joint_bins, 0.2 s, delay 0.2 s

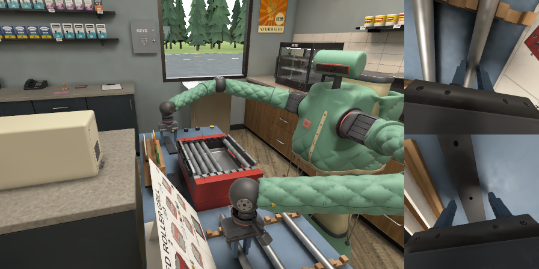R joints 102 47 -108 85 -81 81 -58, 890 -350 33, 0 1 -100, -100 -7 0, 70. L joints 112 61 -120 95 100 -79 -60, 800 484 32, 0 0 -100, 100 -1 0, 24. Torso joints 492. Base. Camera 1038 898 613, -26 -88 -40, -96 28 0

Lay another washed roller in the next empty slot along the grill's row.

128 128 128 128 128 128 128 162 132 129 132 128 130 120 130 0 128 128 128 128
